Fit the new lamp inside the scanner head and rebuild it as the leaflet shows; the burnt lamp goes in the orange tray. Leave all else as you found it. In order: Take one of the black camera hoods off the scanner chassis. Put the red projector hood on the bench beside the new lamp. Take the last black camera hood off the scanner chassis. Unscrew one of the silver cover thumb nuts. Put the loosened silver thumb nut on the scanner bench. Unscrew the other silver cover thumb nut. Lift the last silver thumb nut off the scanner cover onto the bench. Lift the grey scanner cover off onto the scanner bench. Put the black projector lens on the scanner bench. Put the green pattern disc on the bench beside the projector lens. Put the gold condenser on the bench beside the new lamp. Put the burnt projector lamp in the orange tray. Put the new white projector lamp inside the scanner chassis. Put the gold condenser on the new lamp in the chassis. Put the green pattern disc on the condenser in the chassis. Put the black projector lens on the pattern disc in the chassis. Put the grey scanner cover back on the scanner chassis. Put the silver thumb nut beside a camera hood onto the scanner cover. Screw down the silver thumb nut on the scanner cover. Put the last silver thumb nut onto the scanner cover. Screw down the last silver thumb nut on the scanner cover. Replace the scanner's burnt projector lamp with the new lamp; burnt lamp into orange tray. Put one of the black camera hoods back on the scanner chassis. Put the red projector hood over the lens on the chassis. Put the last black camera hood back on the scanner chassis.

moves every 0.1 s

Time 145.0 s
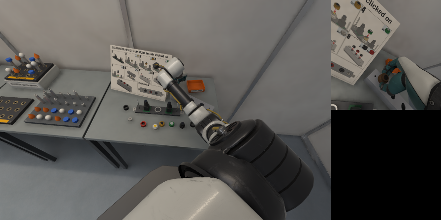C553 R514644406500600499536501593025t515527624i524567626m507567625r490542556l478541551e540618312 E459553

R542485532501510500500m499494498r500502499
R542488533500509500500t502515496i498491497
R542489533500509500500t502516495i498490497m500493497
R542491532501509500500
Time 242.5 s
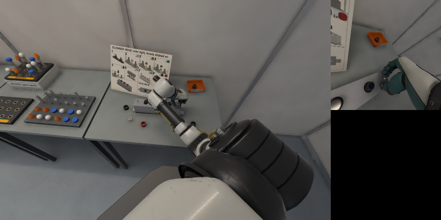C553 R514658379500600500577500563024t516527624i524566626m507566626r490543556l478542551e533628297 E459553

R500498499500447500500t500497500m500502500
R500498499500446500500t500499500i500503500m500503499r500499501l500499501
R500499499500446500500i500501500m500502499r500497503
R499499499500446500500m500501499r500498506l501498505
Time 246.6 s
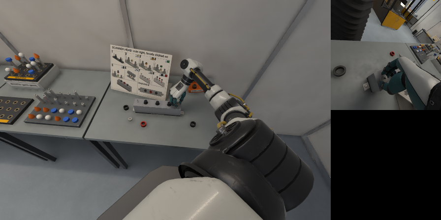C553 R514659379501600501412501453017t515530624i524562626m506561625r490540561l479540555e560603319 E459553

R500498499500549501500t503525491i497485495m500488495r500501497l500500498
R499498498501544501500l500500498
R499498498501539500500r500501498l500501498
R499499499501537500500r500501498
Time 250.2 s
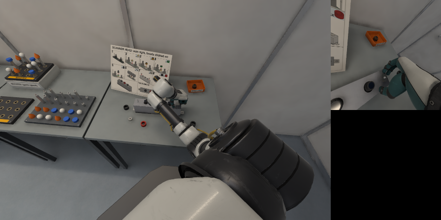C553 R514659379500600500585500553041t512515624i524571625m506572625r490540566l478539559e532628297 E459553

Rt503507500
R499498499
R498487498500495500500
R496471498500487500500t501501500
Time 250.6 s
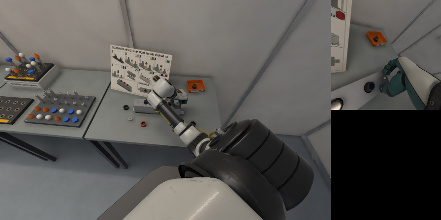C553 R514657379500600500583500555035t514522624i524571625m506572625r490540566l478539560e532628297 E459553

R489461497500477500500
R480459495500469500500
R470465493500465500500
R462475492500463500500
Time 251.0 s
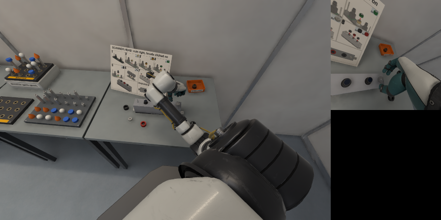C553 R506642378500600500554500584035t515522624i524571625m506572625r490540566l478539560e534628297 E459553

R458486491500462500500
R458495491500463500500
R459501491500463500500
R461504492499463500500
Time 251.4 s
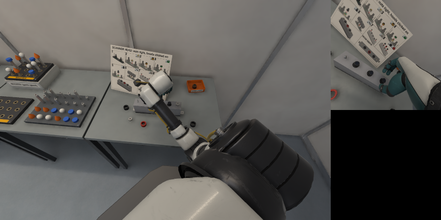C553 R489639374501600500503500600035t515522624i524571625m506572625r490540566l478539560e529630293 E459553

R462507492499463500500
R461510492500463501500
R462512492500463501500
R463514492499463501500
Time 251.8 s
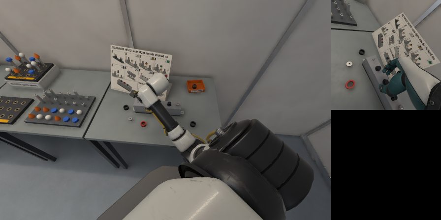C553 R473643371501600500451500587035t515522624i524571625m506572625r490540566l478539560e525631292 E459553

R463516492499463501500
R464518492500463501500
R464520492500463500500
R464523492499463500500
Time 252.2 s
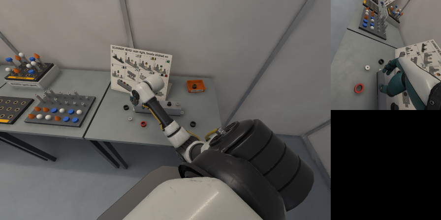C553 R458651368501600501413500549035t515522624i524571625m506572625r490540566l478539560e519629295 E459553

R463527492499463500500
R464531492499463501500
R471532493500467501500
R480533495500473501500
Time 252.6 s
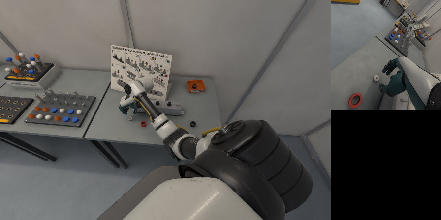C553 R444663365500600500400500499035t515522624i524571625m506572625r490540566l478539560e508624301 E459553

R489525496500482500500
R496511497
R499501498
R501499499
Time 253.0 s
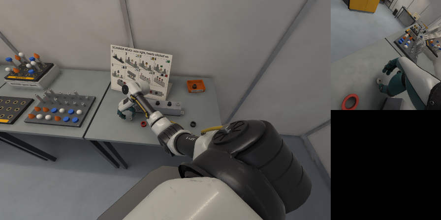C553 R441670365500600500401500483035t515522624i524571625m506572625r490540566l478539560e504621304 E459553

hold
hold
hold
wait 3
R501499499
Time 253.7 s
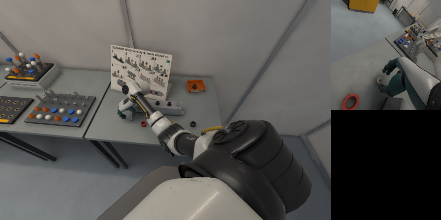C553 R441671365500600500401500484035t515522624i524571625m506572625r490540566l478539560e504621304 E459553

hold
hold
hold
R501505498
R501512498
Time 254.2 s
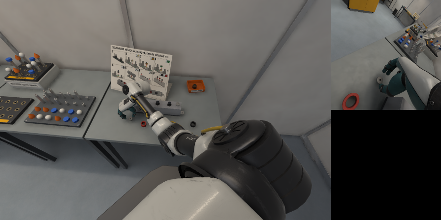C553 R441672365500600500401500484035t515522624i524571625m506572625r490540566l478539560e504621304 E459553

R501516498
R500513499
R500508499
hold
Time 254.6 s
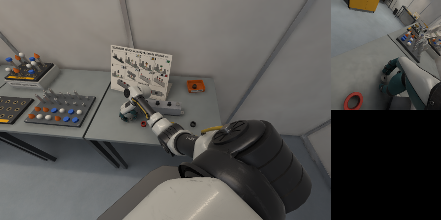C553 R442678365500600500401500484035t515522624i524571625m506572625r490540566l478539560e504621304 E459553

R500500499
hold
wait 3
Rt500505500i500495500m500495500
hold
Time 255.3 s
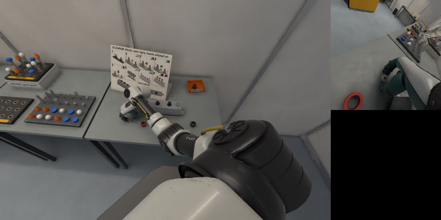C553 R441678365500600500401500484033t515523624i524571625m506571625r490540566l478539560e504621304 E459553

Rt500505500i500495500m500495500
Rt500504500i500495500m500495500
Rt500504500i499495500m500495500
Rt500504500i499494500m500495500
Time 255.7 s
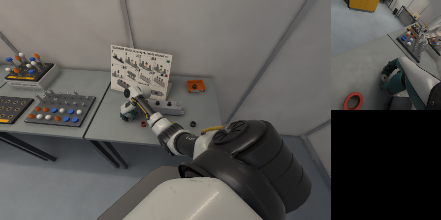C553 R441678365500600500401500484021t515529624i524565626m506564625r490540566l478539560e504621304 E459553

Rt500499500i500499500m500498500
Rt500505499i500497499m500498499l501500499
Rt501511497i499495498m500497498r500500497l501500497
Rt501516496i499493498m500495498
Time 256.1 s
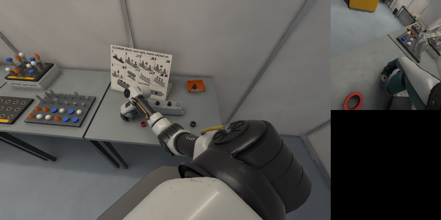C553 R442678365500600500401500484018t515530624i524563625m506563625r490540564l479539558e504621304 E459553

R500492499500499500500t501514496m500495498r500500497l501500497
R501479500500497500500t501514496i499492498m500493498r500500497l501500498
R504465505500495500500l501500498
R508457512500492500500r500500497l500500498
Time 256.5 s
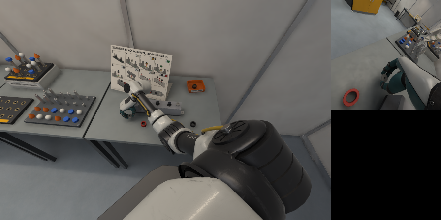C553 R443669367500600500402500478017t515531624i524563626m507562625r490540561l479539555e505621305 E459553

R512456520500490500500
R516460525500489500500t502514496m499493497r500501497l500500498
R519464529500490500500
R520469531500491500500
